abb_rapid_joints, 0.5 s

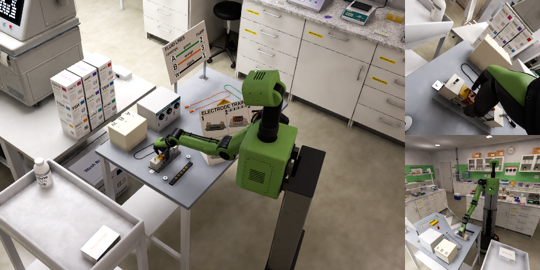R joints 28 12 53 -45 10, 624 -310 937, -2 -9 -100, 97 -23 0, 28, tips 15 17 124, 15 76 125, 6 43 74, -10 40 66. Torso joints 940. Base. Camera -136 1118 2586, 26 -68 -68, -92 -38 3
MoveAbsJ [27.6,12.2,53.3,-45.5,9.6], vmax, fine, tool0;
g_MoveTo 27.8;
Set_thumb [14.8,17.0,124.5];
Set_index [14.8,76.1,125.3];
Set_middle [6.1,43.5,74.1];
Set_ring [-10.0,40.5,66.1];
Set_torso [940.2];
Set_base [0.0,0.0,0.0];

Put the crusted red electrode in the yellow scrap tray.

MoveAbsJ [27.6,12.2,53.4,-45.5,9.6], vmax, fine, tool0;
g_MoveTo 15.3;
Set_thumb [14.8,25.2,124.5];
Set_index [15.0,67.1,125.3];
Set_middle [6.6,43.6,74.2];
Set_ring [-9.9,40.5,66.2];
